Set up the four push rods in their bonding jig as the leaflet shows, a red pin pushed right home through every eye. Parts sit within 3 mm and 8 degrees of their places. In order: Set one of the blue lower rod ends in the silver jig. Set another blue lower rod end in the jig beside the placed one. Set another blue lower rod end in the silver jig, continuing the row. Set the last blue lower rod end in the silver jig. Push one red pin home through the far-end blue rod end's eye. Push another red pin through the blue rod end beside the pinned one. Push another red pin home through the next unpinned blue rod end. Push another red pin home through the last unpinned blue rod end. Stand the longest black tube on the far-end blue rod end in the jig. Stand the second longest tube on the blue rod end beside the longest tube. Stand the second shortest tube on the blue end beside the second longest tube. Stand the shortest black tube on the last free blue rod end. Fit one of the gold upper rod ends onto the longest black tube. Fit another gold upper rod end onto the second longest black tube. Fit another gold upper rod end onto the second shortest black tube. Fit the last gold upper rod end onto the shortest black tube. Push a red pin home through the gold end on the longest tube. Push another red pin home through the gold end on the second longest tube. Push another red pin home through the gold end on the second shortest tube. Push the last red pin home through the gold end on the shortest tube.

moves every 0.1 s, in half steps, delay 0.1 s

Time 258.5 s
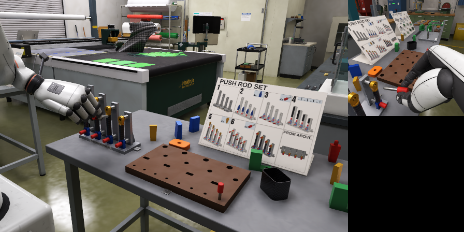C520 R435579464539577551588485455002t522550677i523581678m510564589r485561579l469559572e399459377

R463514553533512507500
R482516550526512505500
R501510540516508504500
R509504528
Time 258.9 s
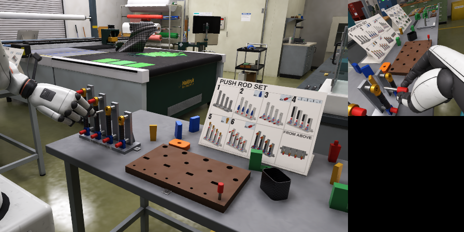C520 R428581476543566562583498445002t522550677i523581678m510564589r485561579l469559572e394465387

R507500513503500503500
R503498503
hold
hold
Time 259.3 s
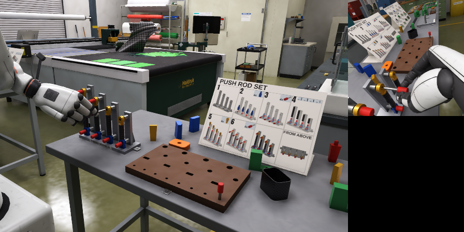C520 R429581479542565563583500444002t522550677i523581678m510564589r485561579l469559572e394466390

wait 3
R503500497
hold
R503498497
hold
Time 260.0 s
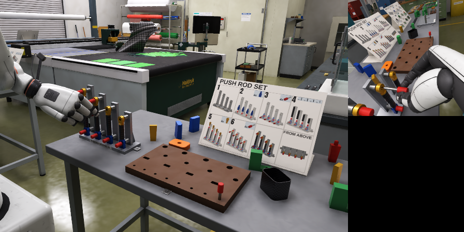C520 R429582479542565563583500445002t522550677i523581678m510564589r485561579l469559572e394466390

hold
R503498500500496500500
R504498501500494500500
R506498500500496500500
R504498501
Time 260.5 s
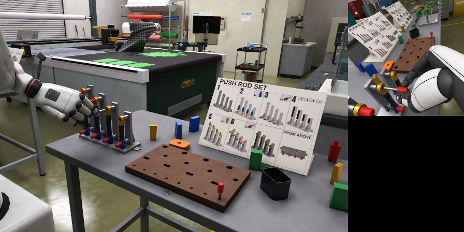C520 R429582479541565564584500446002t522550677i523581678m510564589r485561579l469559572e394465389

R506498506
R509498511
R512500514
R513500515
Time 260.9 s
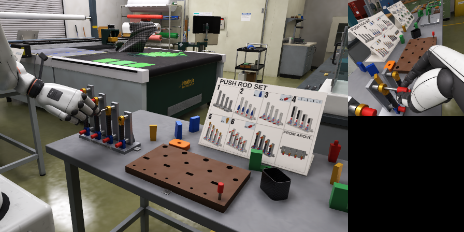C520 R430581481540565564585500447002t522550677i523581678m510564589r485561579l469559572e395466390

R514498520
R514496522
R517498522
R519498524
